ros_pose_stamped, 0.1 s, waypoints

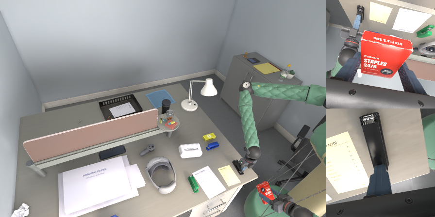R 545 -20 56, 0 0 -100, -94 -33 0, 0. L 550 261 267, 37 -77 -53, 90 43 0, 70. Base. Camera 1188 807 1345, -1 -74 -68, -100 -5 7
right_pose: {position: {x: 0.5451, y: -0.0204, z: 0.0563}, orientation: {x: -0.816, y: 0.578, z: -0.002, w: 0.000}}
right_gripper: {position: 0.0000}
left_pose: {position: {x: 0.5496, y: 0.2608, z: 0.2668}, orientation: {x: 0.466, y: 0.740, z: -0.258, w: 0.411}}
left_gripper: {position: 0.0701}
base: {forward: 0.0000, left: 0.0000, turn_left: 0.000}

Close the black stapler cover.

right_pose: {position: {x: 0.5452, y: -0.0224, z: 0.0623}, orientation: {x: -0.812, y: 0.584, z: -0.003, w: 0.001}}
left_pose: {position: {x: 0.5551, y: 0.2511, z: 0.2668}, orientation: {x: 0.465, y: 0.740, z: -0.259, w: 0.412}}
left_gripper: {position: 0.0647}
base: {forward: -0.0001, left: -0.0001, turn_left: -0.001}
